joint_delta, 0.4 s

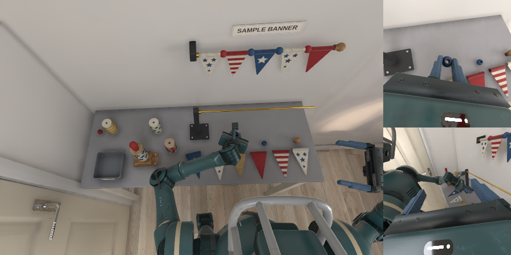R joints 13 45 43 127 -46 86 -22, 289 -265 377, 25 96 -7, 97 -25 0, 110. L joints 53 18 -61 115 -156 90 46, 495 -12 125, 66 -25 -70, -41 -91 -5, 23. Torso joints 403. Base. Camera 136 146 990, 42 4 -91, -2 -100 -5

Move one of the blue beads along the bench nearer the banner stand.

R501501499500500499500500 L502409440332514394474477 B500500500
